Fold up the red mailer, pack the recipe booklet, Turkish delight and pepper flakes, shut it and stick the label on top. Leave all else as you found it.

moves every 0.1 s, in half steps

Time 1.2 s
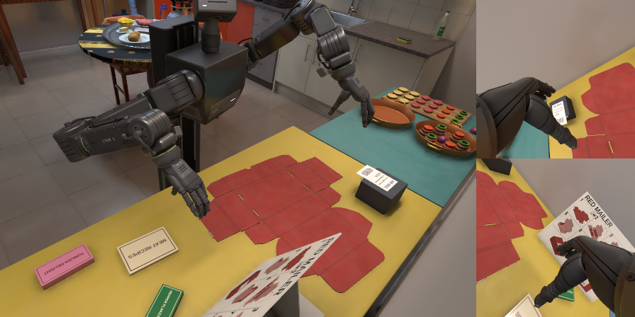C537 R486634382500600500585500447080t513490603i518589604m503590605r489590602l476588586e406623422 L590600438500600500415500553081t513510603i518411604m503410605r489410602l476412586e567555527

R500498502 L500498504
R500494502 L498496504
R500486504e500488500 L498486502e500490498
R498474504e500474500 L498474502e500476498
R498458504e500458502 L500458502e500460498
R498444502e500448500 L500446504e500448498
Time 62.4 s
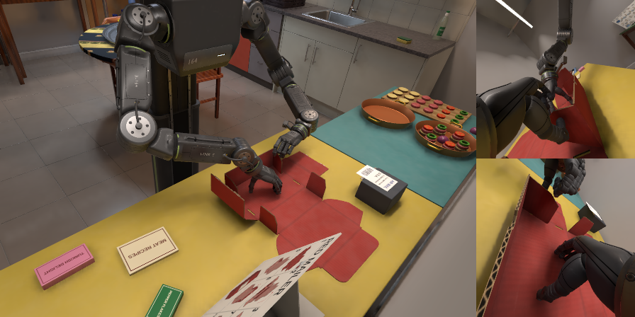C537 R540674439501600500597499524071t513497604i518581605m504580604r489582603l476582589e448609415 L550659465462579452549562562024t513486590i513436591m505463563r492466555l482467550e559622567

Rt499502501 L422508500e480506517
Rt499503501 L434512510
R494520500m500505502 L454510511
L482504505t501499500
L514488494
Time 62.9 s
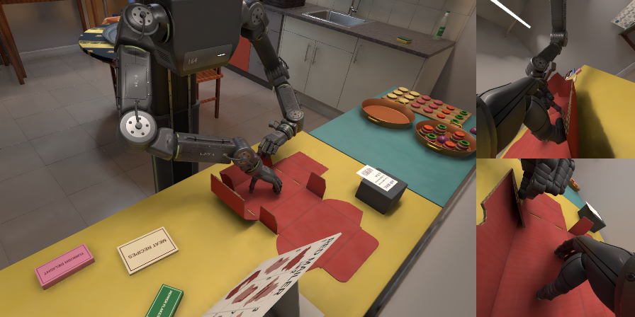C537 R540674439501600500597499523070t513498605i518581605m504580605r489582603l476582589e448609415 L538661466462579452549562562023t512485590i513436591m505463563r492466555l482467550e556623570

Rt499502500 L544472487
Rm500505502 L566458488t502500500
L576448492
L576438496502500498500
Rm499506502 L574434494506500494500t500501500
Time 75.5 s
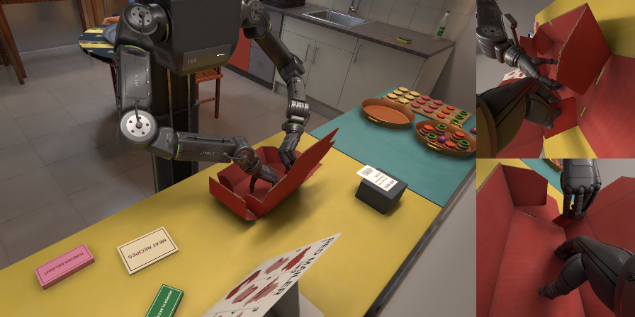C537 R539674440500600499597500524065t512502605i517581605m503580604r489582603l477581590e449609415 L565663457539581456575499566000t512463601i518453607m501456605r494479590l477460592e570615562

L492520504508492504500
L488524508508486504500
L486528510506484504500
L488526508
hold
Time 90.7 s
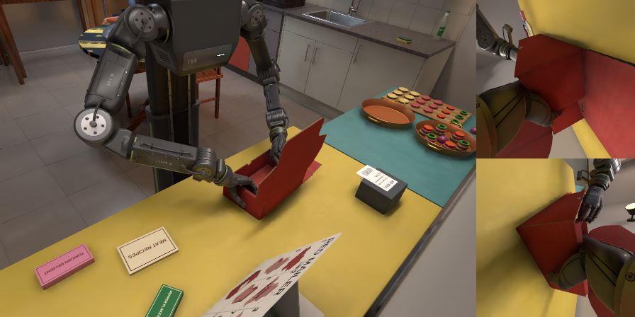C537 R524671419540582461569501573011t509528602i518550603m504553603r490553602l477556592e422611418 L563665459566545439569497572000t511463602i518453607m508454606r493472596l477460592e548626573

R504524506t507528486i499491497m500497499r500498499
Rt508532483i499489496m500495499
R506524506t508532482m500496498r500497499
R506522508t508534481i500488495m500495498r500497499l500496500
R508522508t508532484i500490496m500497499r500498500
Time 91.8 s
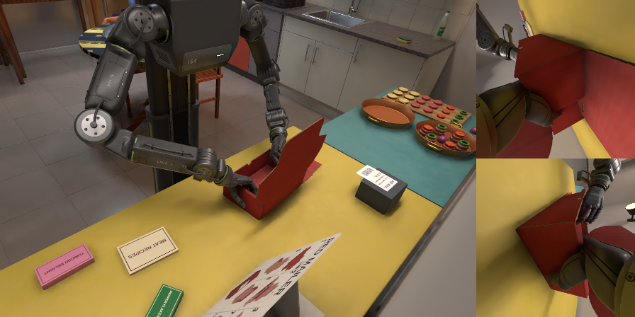C537 R524671420540583461568501573010t509525603i517547603m504550603r490549601l477552592e423611418 L563665459566545439569497573000t511463602i518453607m508454606r493472596l477460592e548626573

Rt505511497i500504501m500502501
Rt505512498
Rt505516496i500499500r500499500
Rt506523492i500495498m500498499r500498499
R502514500t507535484i500488496m500494498r500497499
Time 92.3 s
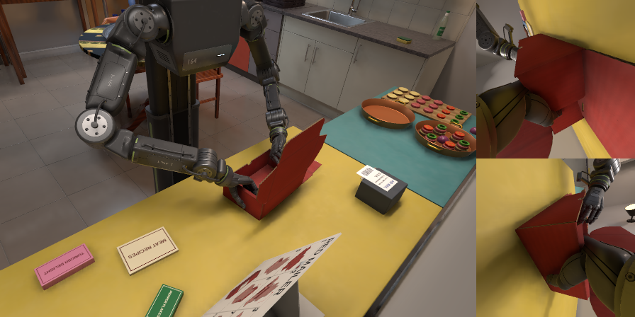C537 R525671420541583462568501573015t509523604i517550604m504552604r490550602l477552592e423611418 L563665459566545439569497573000t511463602i518454607m508454606r493472596l477460592e548626573

R498508494t509541478i499485494m500492497r500496499
R496504494t509541477i499487494m500493497
Rt509540477i499488495m500495498r500497499l500498500
hold
Rt508538477i501488494r500497499
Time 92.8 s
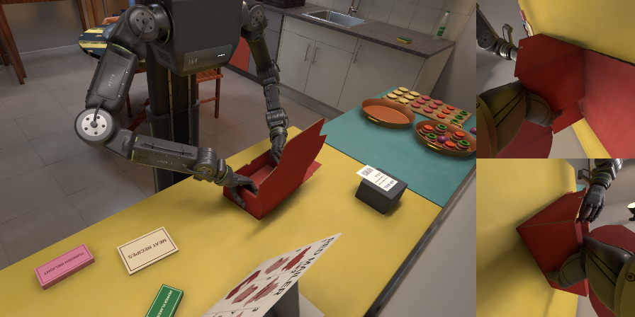C537 R524671419539583460569503572004t510529604i514544602m503546602r490546601l477551592e422611418 L563665459566545439569498573000t511463602i518454607m508454606r493472596l477460592e547626573

R500504500
R500500500
R500498500t507538477
Rr501498499
Rt507537477i502487493
hold
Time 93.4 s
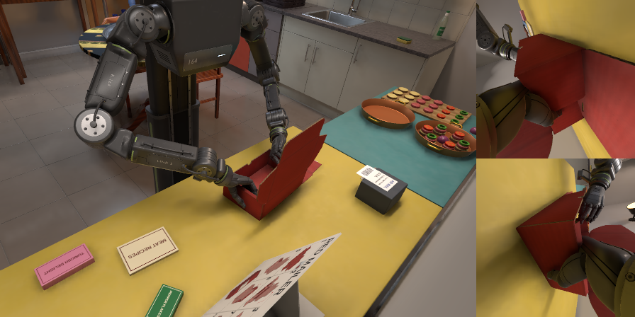C537 R524671419539583460569502573003t511529604i516545602m503546602r490546601l477550592e422611418 L563665459566545439569498573000t511463602i518454607m508454606r493472596l477460592e547626574

Rr500497499
Rt505536478i498488494m500495498
hold
hold
R498506502t504534480i497489494m501496498
R498510502t503530484i497491495m501497498r500498499
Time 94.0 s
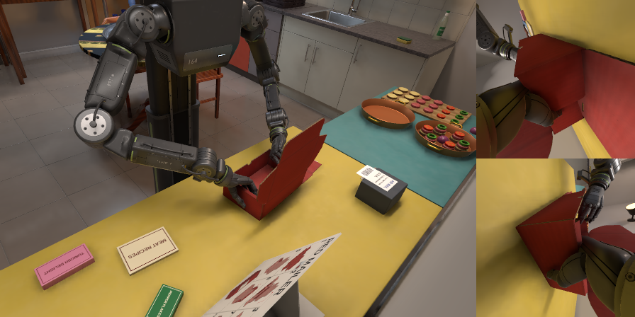C537 R524671419540582460569502573004t511529604i518545603m503546603r489546601l477550592e422610418 L563665459566545439569498573000t511463602i518454607m508454606r493472596l477460592e547626573

R498514504t502527487i498492496m501498499
R500518504t502525488i500493497m500499499
R500522504t502523490i500494498r501499500
R500526504t505524490i500496499m500501500
R500528504t505523491i500497499
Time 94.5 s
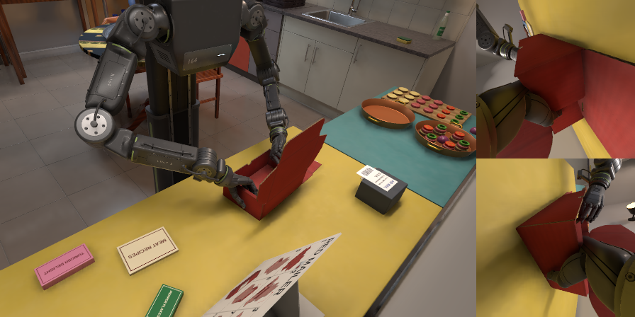C537 R524671419540583460569502572005t510528604i517545603m504546602r490546601l477550592e422611418 L563665459566545439569498573000t511463602i518454607m508454606r493472596l477460592e547626573

R500528504
R500528504t505523491i500498499
Rt505522491
Rr499500500
hold
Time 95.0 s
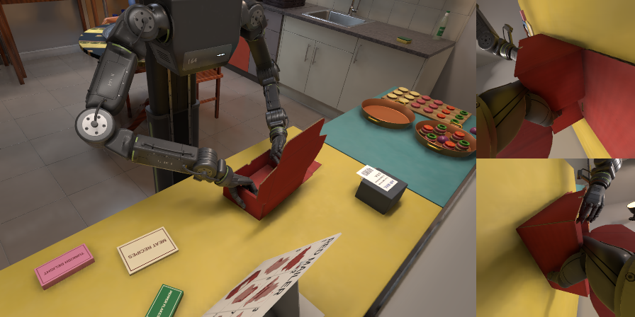C537 R524671419539583461569502572005t510528604i517545603m504547602r490546601l477550592e423611418 L563665459566545439569498573000t511463602i518454607m508454606r493472596l477460592e547626573

hold
Rt503511497i500499500
Rt501500500i500499500r501500500
Rt500499500i500501500m500501500r501501500l500501500
Ri500501500l500502500
hold
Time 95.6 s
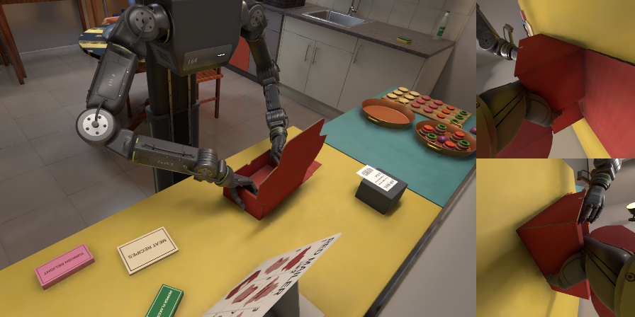C537 R525672420539584462568501573011t509523605i517546603m504548602r490547601l477551592e423611418 L563665459566545439569498573000t511463602i518454607m508454606r493472596l477460592e547626573

Ri500501500r500501500
R500522498i500499500
R500524498t502504499
Rt502505499
Rt502506499
R500524498
Rt503507499
Rt503508498
Lt505473483i497524488r498493504
Rt503509498
Rt503509498
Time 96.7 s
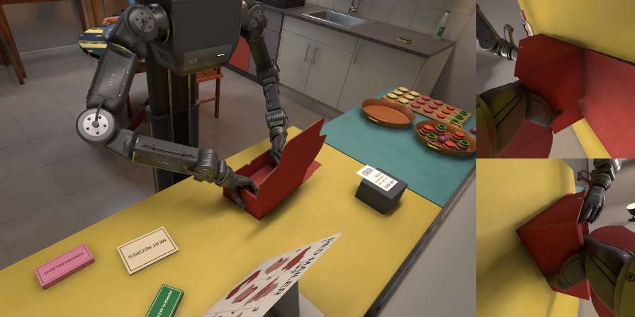C537 R525672420540584462568501573011t509523604i517545603m504548602r490548601l477552592e423611418 L563665459566545439569498573000t512463602i519454607m508454606r492472596l477460592e547626573

Rt503510498 Li496523489m496511494
hold
R500526500t503511498
R500528500
Rt504512497
hold
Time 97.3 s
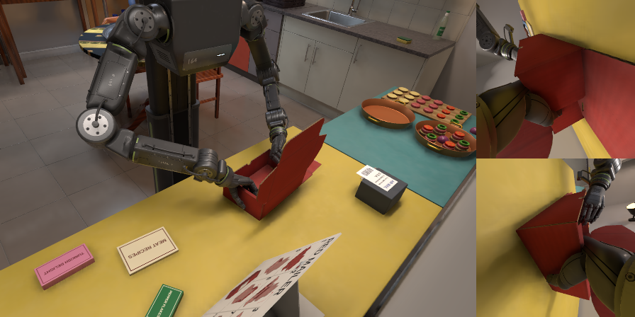C537 R525672420539584462568501573010t509524604i517545603m504548602r490548601l477552592e423611418 L563665459566545439569498573000t512463602i519453607m501455606r492472596l477460592e547626573

Rt504513496 Lm503512494r498494504
Rt504513496i500499499
Rt504514496 Lt504474484m504512493
hold
Rt505514496 Lr498493505
Rt505515496 Lm499510495
Lm497508496r498493504
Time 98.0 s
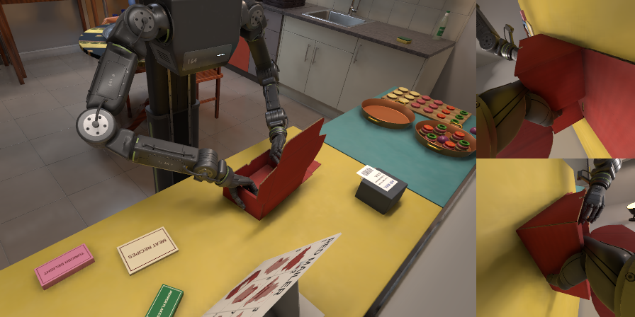C537 R524672420539584462568501573010t509524604i517545602m504548602r490548601l477552592e423611418 L562664459566544439569498573000t512463602i519454607m507455606r492472597l477460592e547626573

Rt505516496
R500524500 Lt503474483m499510494r498494503
R500520500498496492500t505516495 L502512498504500502500m501511494
R500514498t505516495 L502510498506500504500
R500510498498494492500i500498500 L502508498506500504500
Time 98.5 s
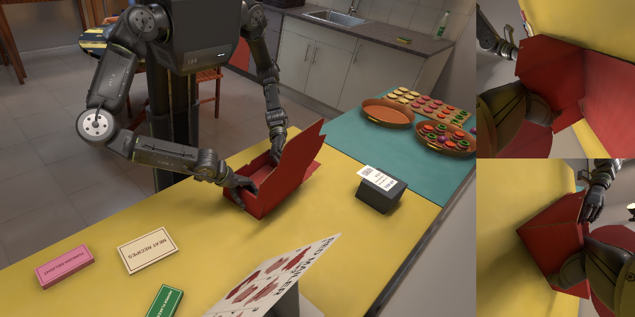C537 R524672420539584462568501573009t510525604i517546602m504548602r490548601l477552592e423611418 L562665459565546440569498573000t512463602i519454607m506455606r492472596l477460592e548626573

R500504498t505516495 L500508498506498506500t503474484m498509496r498492505
R498500498t504516495 L500508498506498506500
R498498498 L500508498
R498500498500496494500t503516495i500497499 Li496524488m500511494r498493505
R498500500t502516495 L500508500504500502500
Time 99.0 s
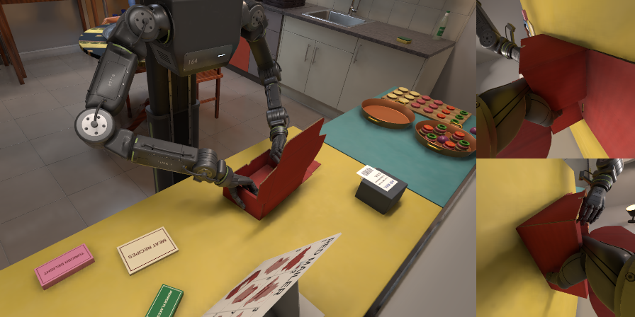C537 R524671419541583461567502574008t512526604i517546603m504548602r490548601l477552592e422610418 L562664459564549441568498573000t512463602i519453607m504455606r492472596l477460592e549626573

hold
Rt501516495
Rt500516495i499496498
hold
Rt501505499i500505502m499500503r499497501l500494500
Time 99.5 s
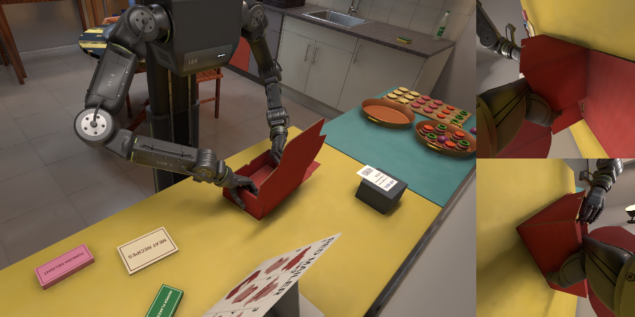C537 R524671419541583461567501574008t512526604i516545603m504548603r490548601l477552592e422610418 L562664459564549441569498573000t512463602i518454607m505455606r492472596l477460592e549625573

Rt501502500i501506503 Lt501474484m500510495r498492505
R500502502t501501500i501506502m500499502r500496500l500494500
Rm500496501r500500499l500496500
Rm500495500 Lm499509495
Rm500497500
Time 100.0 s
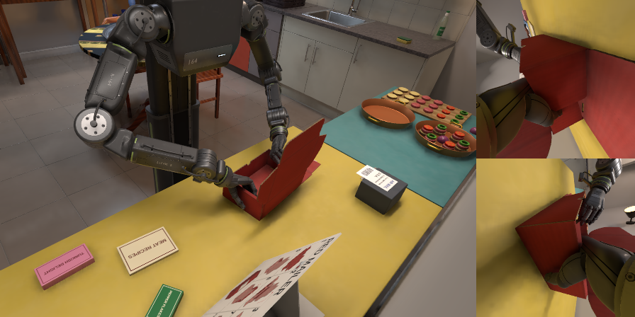C537 R525671419542582462567501575012t512524605i517552605m503546606r489546602l476545592e422610417 L562664459564549441569498573000t512463602i518454607m505455606r492472596l477460592e549625573

R498504498500498498500t502520494i500492498m500496497r500499500l501501500
Rt504535484i499484494m501493495r501497499
Rt506544474i499479490m501490493r501496498
Ri499485492r501496498
Rm500490495l500499500
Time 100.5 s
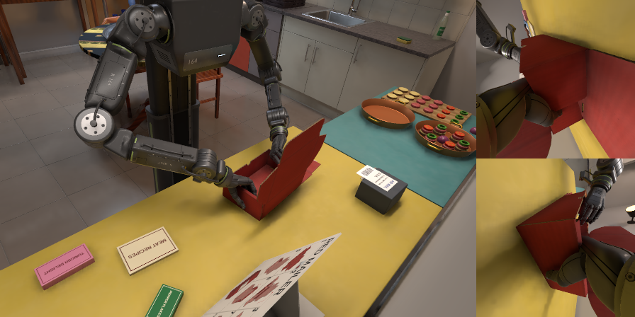C537 R524671419541582461567502574003t513528604i517544603m504544604r490545601l477546592e422610417 L562664459564549441569498573000t512463602i518454607m505454606r492472596l477460592e549625573

R498504502502496496500
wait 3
Lt500474484m499510495
Rt504535481i498489495m503491495r500498499
R500506502t503531485i498492496m503493496r500499500
R500510502t502527488i497494497m503494497 Lt500474484i497525488m500511494
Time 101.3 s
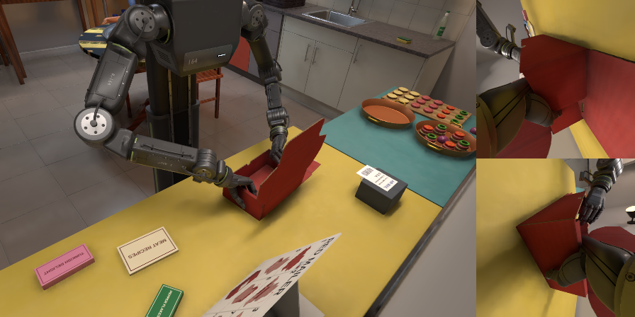C537 R524671419541582461567502575004t513528604i519544603m503544604r490545601l477545592e422609417 L562664459564549441569498573000t512463602i518453607m504454606r492472596l477460592e549625573

R500516504t502525490i497494498
R500520504t501523491i499495498m501495498
R500524504t501522492i500497499m500496499
R500526502t502522492
R500528502t502521492m500497498
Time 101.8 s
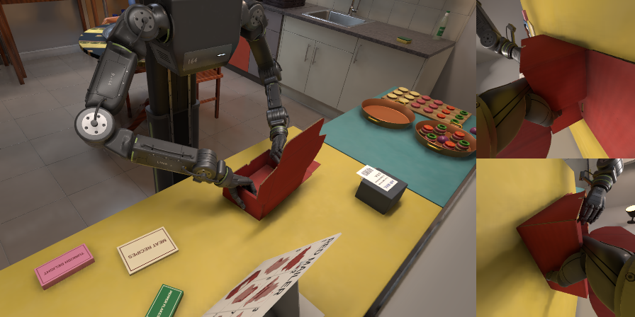C537 R524671419541583461567501574004t512526605i517544603m504544605r490544601l477545592e423610417 L562664459564549441568498573000t512463602i518453607m504454606r492472596l477460592e549625573

R500528502
Rt503521493i500498499
Rt503520493
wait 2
R500520502t502510498i500499500m500499500 L502508498506500504500t499474484m500512493
R500514500t501500500i499500500m500499500 L500508498510500508500
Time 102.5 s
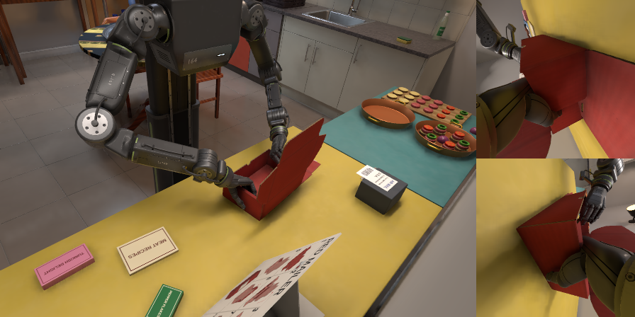C537 R524671419540583462567502574006t511526605i517544603m504544604r490544601l477545592e423610417 L562664460564550441569498573000t511463602i518453607m503455606r492472596l477460592e550625573

R500508500t500499500i500501500m500501500r500501500l500501500 L500506498512500512500
R498502498t500499500i500502500m500502500r500502500l500502500 L500506498514500514500m502514491r498491506
R498498498t500499500i501503500m500503500r500503500l500503500 L502506498514500514500
R498494498t500498499i500503500m500503500r500504500l500504500 L502506498514500514500
R498494498t501498499i500505501m500507500r500508501l499508500 Lm500510495r497489507
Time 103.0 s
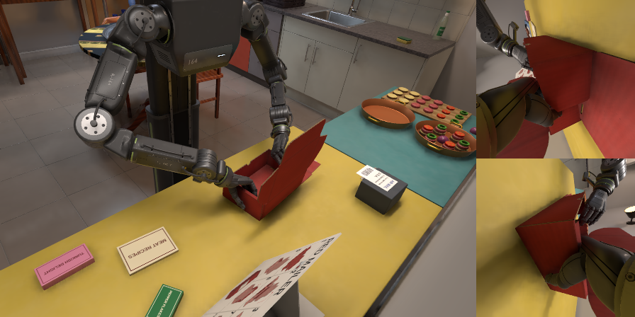C537 R524671419542583462566501575013t511522605i517548603m504548605r490548601l477548592e423609417 L562664459560559445569498573000t511464602i518454607m505455606r493474595l477460592e554623572

Rt501500499i500506501m500508500l499508500
R498498500t501501500i500506502m500507501r500506501l500507500
Rt501502500i500505501m500503500
Ri500503501m500501500 Lr497487508
hold
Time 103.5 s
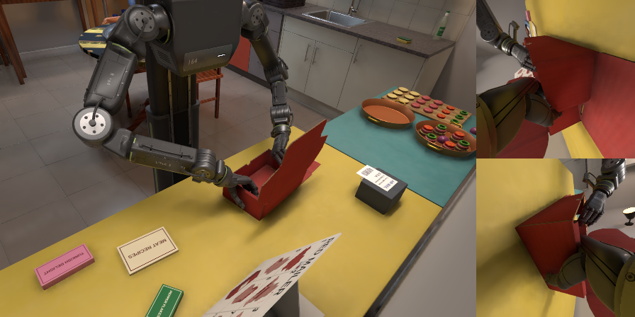C537 R524670419543582462566500575020t512523604i517556606m504555605r490555602l477556592e422609417 L562664459559560446569498573000t511464602i518454607m504455606r493474595l477460592e555623571

hold
Rt501505499i500497499r500496500l500496500
Rt501511497i500493498m500498499
Rt502516495i500490497m500496499 L498512502502500500500
L498514502500500498500
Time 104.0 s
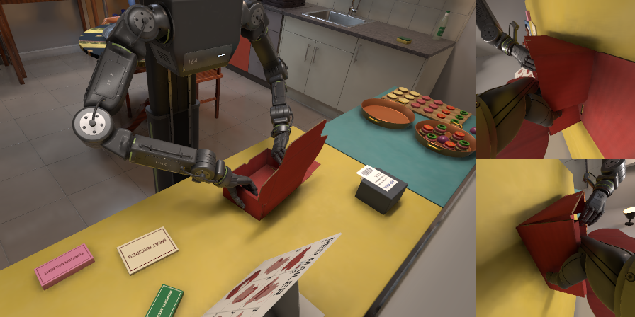C537 R524670419543582462566500575013t513527604i518552604m504553604r490551602l477553592e422609417 L562664459559559446569498573000t511464602i518454607m504455606r493474595l477460592e555623571

Rt501514496r500499500 L498516504498500494500
Rt501512497i500497500r500499500l500499500 L496518504496500494500
Rt501509497i500500501m500501500 L496518504496500492500
Rt501506499i500502501 L496518504496500492500
Rt500504499i500502500m500502501
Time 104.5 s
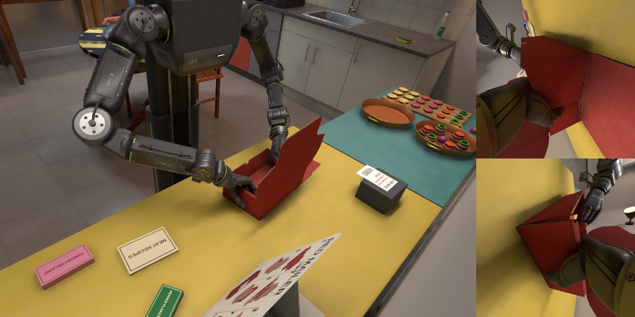C537 R524670419543582462566500575012t513527604i518552605m504552604r490550602l477552592e422609417 L562665460563553443568498573000t511464602i518454607m504455606r493474595l477460592e551624573

Rt500502499i500502500 L500514502
Rt500502499i500502500m500502501 Lt500472482i497525487r497487508
Rt500501499
Rt500501500
hold
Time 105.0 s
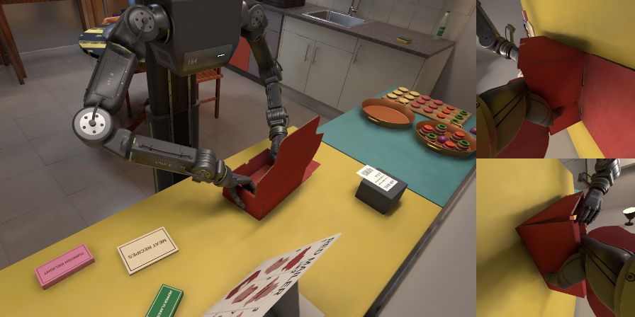C537 R524670419543582463566500575017t512525604i518555605m504554605r490551602l477552592e422609417 L562665460563552442568498573000t511464602i518454607m504455606r493473595l477460592e550625573

Rt501505500i500498500r500499499
Rt501506499m500499500
Rt501507498i500497499 Lt501470480i497526486m500511493
R500502500t501514495i500493498m500497499 L502512500500500498500t501469479i497527486
R502504500t502516494i499492497r500498499 L500512502498500494500t501468478i497527485m499511494
R502506502m500497499 L500512502496500492500m497508496
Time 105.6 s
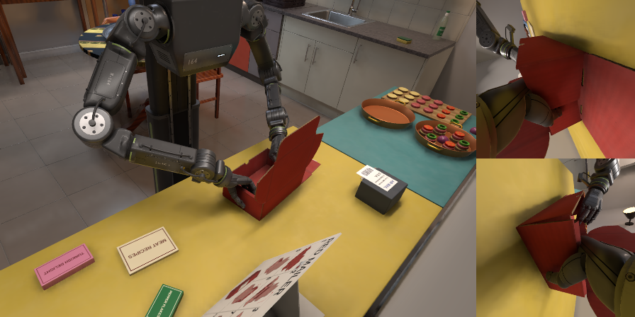C537 R524670419543582462566500575011t512527604i518551604m504552604r490550602l477552592e422609417 L562665460564550442568498573000t511464602i518454607m506455606r493473595l477460592e549625574

R502508502t502515494r500499500 L500512502496500492500
R502514504500498498500i500498500 Li497528485m501514492
R504518504t502515495
R504520506
R504522506t502514496i500498499r500499500
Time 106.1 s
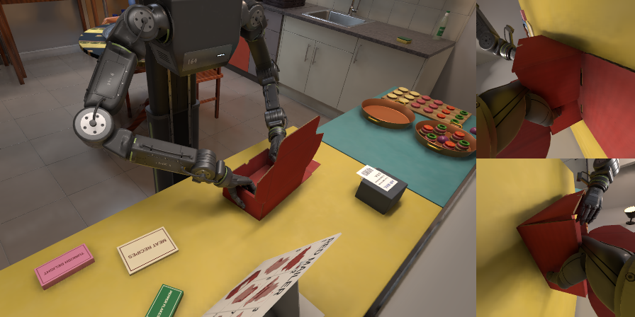C537 R524671419542582462566501575009t512527603i517548604m504550604r490549602l477552592e422609417 L562665460565547441568498573000t511463602i518453607m503455606r492472596l477460592e547626574

R504522506t502511496i500499499m500501500
R504524504t502509498i500501500m500502501
R504522504t502508498i500502501
Rt503511497m500501500
Rt502501501i500504502m500501501r500505501l500503500
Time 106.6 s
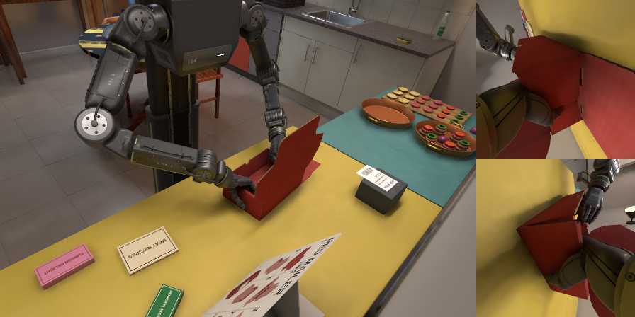C537 R524671419542583463566500575013t510525604i517549604m504552605r490548601l477552592e423610417 L562665460565547441568498573000t511463602i518453607m503455606r492472596l477460592e547626574

hold
Rt503503501
hold
Rt502506499i500496500m500497500r500497500l500496500 Lt501470479m502515491r497489506
R500510498t501505499i500494500m500495500r500494500l500494500
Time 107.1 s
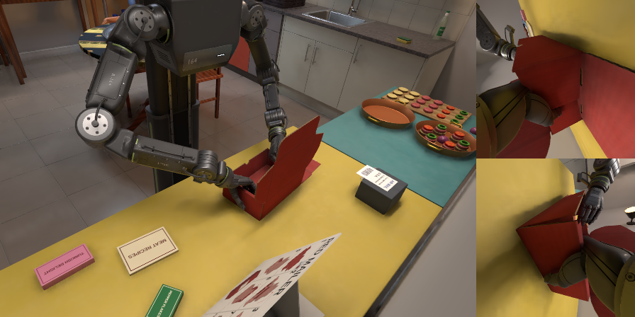C537 R525672420542583463566500575018t512522606i517552606m504552606r490553602l477554592e424610417 L562665460565547441568498573000t511463602i518453607m503455606r492472596l477460592e547626574

R498504496i500494500m500495500
R500500496i500493500m500494500r500494500l500494499
R500500498i500494500m500494500r500494500l500494499
R500500498m500494500
Rt501517495i500493497m500498498r500494499l500495500
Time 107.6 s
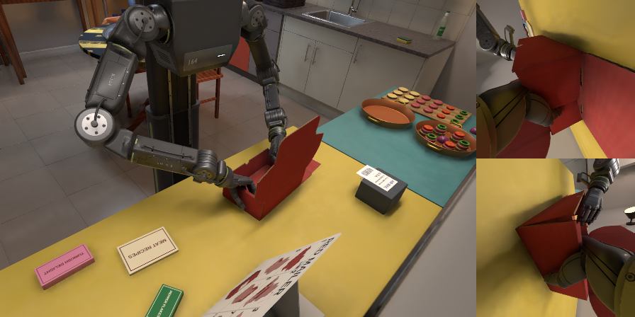C537 R525671419542583463566500575009t512522606i517544606m504544606r490544603l477544591e423609417 L562665460565547441568498573000t511463602i518453607m503455606r492472596l477460592e547626574

Rt503532487i499485493m500495496r500496499
Rt506544475i498480488m500492494r501494497
Rt506544474r501493497
Ri498480489m501492496l501498499
hold
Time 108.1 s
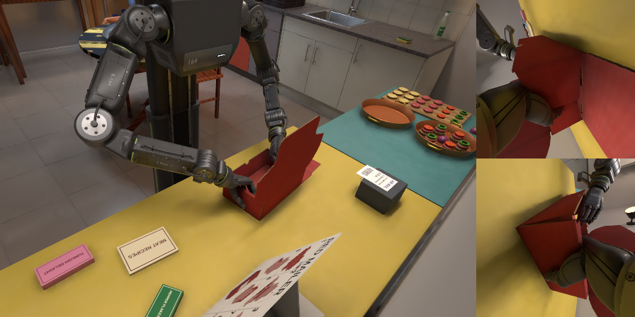C537 R525671419542582462566501575003t513526605i518541605m502542604r489542603l477542592e423609417 L562665460565547441568498573000t511463602i518453607m503455606r492472596l477460592e547626574

Rr502492496
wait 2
R500504500t504539479i498483491m500494496
R500506500t503536482i498485492m500495497r502493497 Lt502470479i497529484
R500512500t502533485i498487494m500496498r502494497
R500516502t502531486i499488494m500497498
R500520502t502530488i498489495
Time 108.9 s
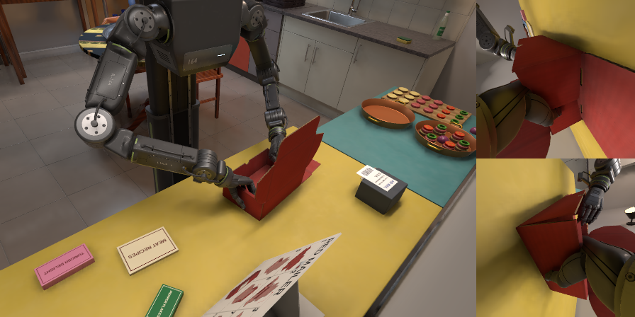C537 R525671419542582462566501575004t513525605i517541605m503542604r490541603l477541591e423610417 L562665460565547441568498573000t511463602i518453607m503455606r492472596l477460592e547626574

R500524502t502529488m500497499r501495497
R502524502t503529489i500488495m500497499r501496498l501500500
R502526502i500489495
Rt504528489r500497498
Ri497490495
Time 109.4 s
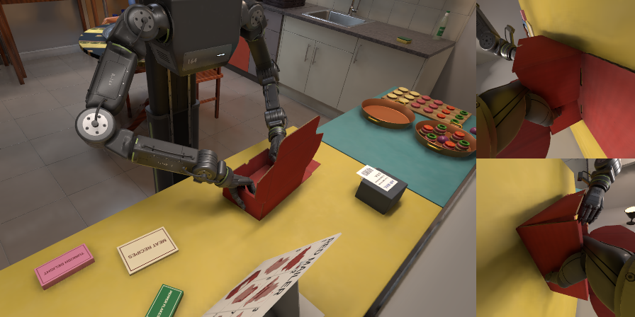C537 R525671419542582462566501575004t512524605i522540605m503541604r489541602l477541591e423610417 L562665460565547441568498573000t511463602i518453607m503455606r492472596l477460592e547626573

Ri494492496
Rm501498499
hold
Ri499490495r501497499
hold
hold
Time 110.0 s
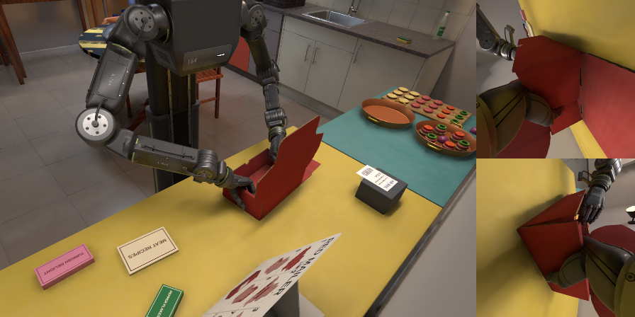C537 R525672420541583463566501575004t511524605i514541604m504541604r489541602l477542592e424610417 L562665460565547441568498573000t511463602i518453607m503455606r492472596l477460592e547626573

Rt502514496i502494497m500499499r501499499
Rt501500500i501500500m499500500r500500499
R502524502t500499500i500501500m500501500r500501500l500501500
Rt500499500i499502500m500502500r499502500l500502500
Rt500500499i499503500m501503500r499503500l500503500
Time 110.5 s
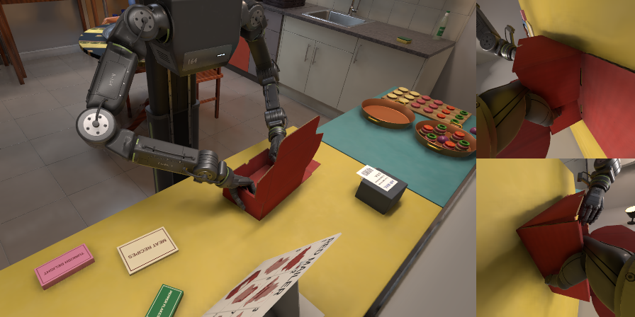C537 R525672420541584464566500575009t510520605i515542604m504543604r489542602l477543591e424610417 L562665460565548441568498573000t511463602i518453607m503455606r492472596l477460592e547626574

Rt501499499i499504500m500504500r500504500l500504500
Ri500509501m500508501r500508500l500510500
Rt503502500i501509501r500509500
Rt503504500i502507501m500506501r501507500l499508500
Rt503505500
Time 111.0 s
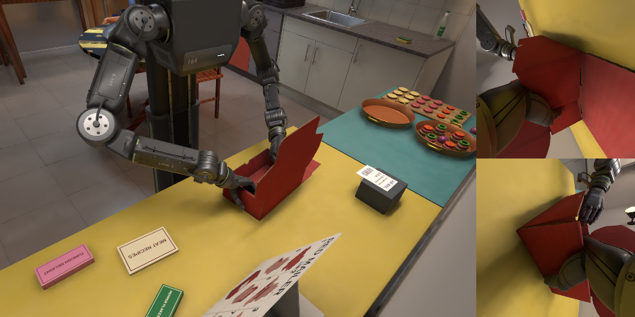C537 R525672420541584464566500576019t512520605i516552605m504551605r489552602l477553591e424610417 L562665460565547441568498573000t511463602i518453607m503455606r492472596l477460592e547626574

Rt503506499i502501500
Rt502506499l500501500
Rt502507499
Rt502507499
Rt502507499
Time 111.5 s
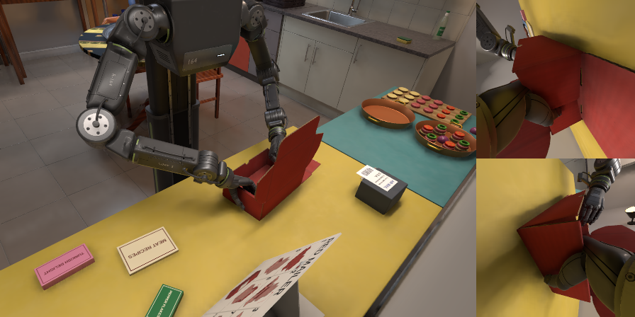C537 R525672420541584464566500575019t512521605i517552605m504552605r490553602l477555591e424610417 L562665460565547441568498573000t511463602i518453607m503455606r492472596l477460592e547626574

R502524500t502508499
hold
Rt502509498
hold
Rt503509498
hold
Rt503510498 L502512500
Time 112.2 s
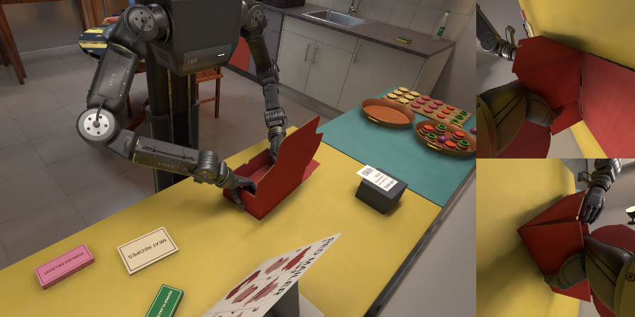C537 R525672420541584464566501575018t512522605i517552605m504552605r490553602l477555591e424610417 L561665460565547441568498573000t511463602i518453607m503455606r492473596l477460592e547626574

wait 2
R500518500t503506498i500505500m500505500r500504500l500504500
R500512498t503499499i500510500m500510500r500510500l500510500 Li498530483
R498506496t503491499i500515500m500515500r500514500l500513500
R498500496t502485500i500516500m500516500r500513501l500514501
R498496494t501483500r500511500l501509500
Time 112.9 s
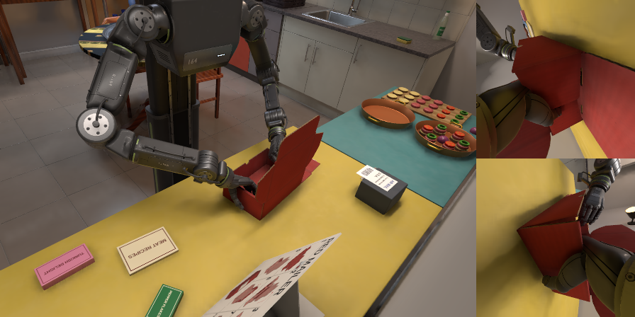C537 R525672420541583464566500575033t515518604i517564605m504564605r490564602l476565592e424610417 L561665460565547441568498573000t511463602i517453607m503455606r493473596l477460592e547626574

R496488496t500485499l501504500
R490472502t499491499l500503499
R482452511t498499500
R478436517t498504501l500502500
R477424519t498505501
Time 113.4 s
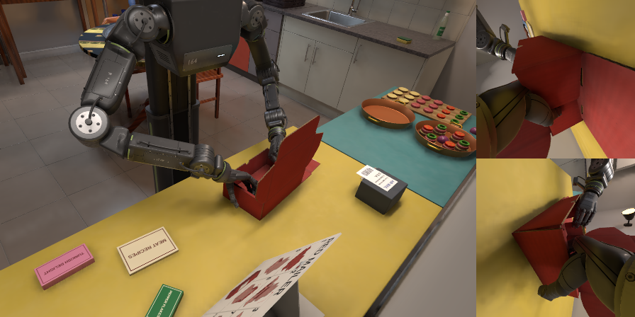C537 R522666421543582463565500576057t513503604i517572605m504572605r490572602l477575592e419608417 L561665460565547441568498573000t511463602i517453607m503455606r493473595l477460592e547626574

R479414521
R479412519
R484434514t500501500l500501500
R492462508
hold
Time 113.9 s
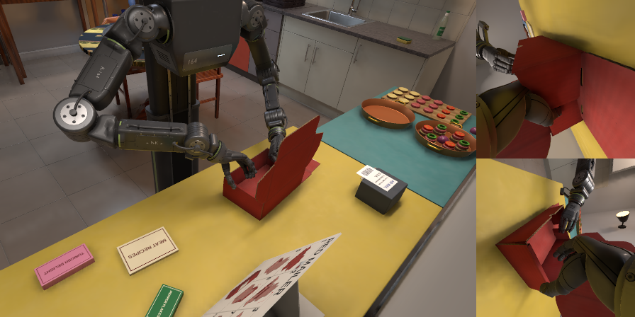C537 R519651424544582462565500576053t512506604i517572605m504572605r490572602l477575592e414602415 L561665460565547441568498573000t511463602i517453607m503455606r493473595l477460592e547626574

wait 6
R502500500
hold
hold
R517476518510504512500t500495500i500506500m500505500r500506500l500504498 Lt500483491i499516493m501507496r498494504
R531458533521508521500t500491500i500509500m500509500r500509500l500507497 L502510500t500501500i500501500m500501500r500499500
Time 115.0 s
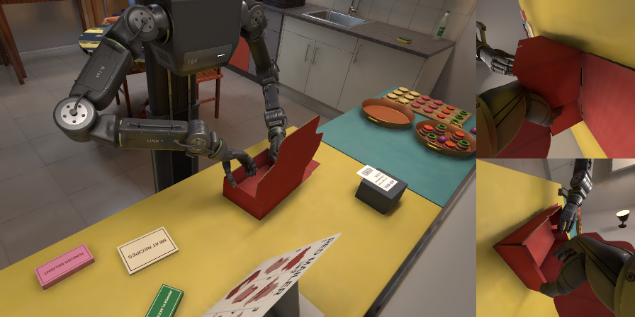C537 R520649425541584464566500575058t512504605i517575605m504574605r490575602l477576591e414602415 L561665460565547441568498573000t511463602i516453607m503455606r493473595l477460592e547626574

R547456545533512533500t500492500 Li500499500m500499500l500499500
R555476544541516541500 L504508502t500501500i502499500m500498500r499498501l500498500
R559506538545516547500 L504506502t500501500i501497500r498496501l500497500
R557534532547516547500 Lt499501499i500498499m500497499l500496500
R549566525541514543500 Lt500510501i500491499m500491500r498481507l499489501
